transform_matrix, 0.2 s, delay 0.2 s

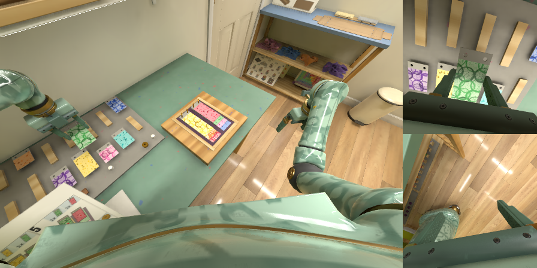R 439 -457 15, 0 0 -100, 0 -100 0, 110. L 468 437 99, 0 1 -100, 69 -72 -1, 57. Base. Camera 143 -7 532, 51 -6 -86, -11 -99 0
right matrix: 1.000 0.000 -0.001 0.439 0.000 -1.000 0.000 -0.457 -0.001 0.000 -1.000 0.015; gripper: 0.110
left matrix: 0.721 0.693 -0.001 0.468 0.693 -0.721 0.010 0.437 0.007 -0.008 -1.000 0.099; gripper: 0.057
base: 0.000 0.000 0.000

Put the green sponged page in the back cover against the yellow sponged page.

right matrix: 1.000 0.000 0.000 0.439 0.000 -1.000 0.000 -0.457 0.000 0.000 -1.000 0.016
left matrix: 0.716 0.698 -0.003 0.474 0.698 -0.716 0.002 0.337 -0.001 -0.003 -1.000 0.098; gripper: 0.047
